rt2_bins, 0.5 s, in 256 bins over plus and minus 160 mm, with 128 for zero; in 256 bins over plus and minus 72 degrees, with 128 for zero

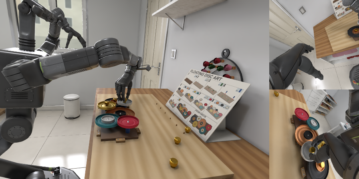R 478 -191 102, 0 0 -100, -85 -52 0, 30, tips 15 25 124, 24 69 125, 7 70 125, -10 40 66, -22 39 60. L 281 250 347, 0 0 -100, -100 0 0, 96, tips 15 12 123, 21 -106 124, 4 -106 125, -13 -107 122, -28 -104 102. Base. Camera 158 -883 372, 46 84 -27, 89 -46 7

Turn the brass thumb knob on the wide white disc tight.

0 128 129 127 128 128 128 197 128 131 128 128 125 128 128 124 128 128 128 128 128 128 128 128 128 128 128 128 128 0 128 128 128 128 128 128 128 128 128 128 128 128 128 128 128 128 128 128
